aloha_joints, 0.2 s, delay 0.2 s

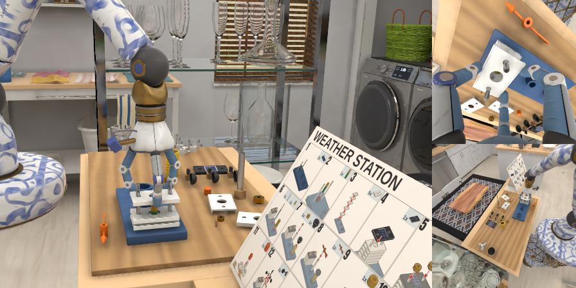R joints 10 23 -25 116 13 43 -135, 408 -214 978, 1 -2 -100, -3 100 -2, 67, tips 0 -49 147, 31 20 145, -33 19 146. Torso joints 580. Base. Camera 281 -1132 1336, 26 93 -27, 96 -26 3
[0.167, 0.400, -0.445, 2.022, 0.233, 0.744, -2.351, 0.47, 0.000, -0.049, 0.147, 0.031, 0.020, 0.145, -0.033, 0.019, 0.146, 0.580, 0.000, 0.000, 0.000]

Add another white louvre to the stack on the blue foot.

[0.191, 0.445, -0.418, 2.041, 0.263, 0.680, -2.376, 0.37, 0.000, -0.036, 0.145, 0.028, 0.011, 0.145, -0.033, 0.013, 0.145, 0.580, 0.000, 0.000, 0.000]
